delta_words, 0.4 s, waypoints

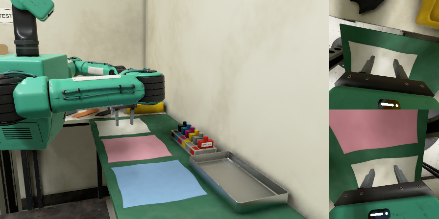R -176 375 1200, 0 100 0, -94 1 -34, 57. L -234 378 1387, -1 100 1, 94 0 33, 56. Base. Camera 428, 1 25 97, 100 -2 0

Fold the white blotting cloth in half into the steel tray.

R right 1 down 3 tipaway 0 L away 1 B500500500
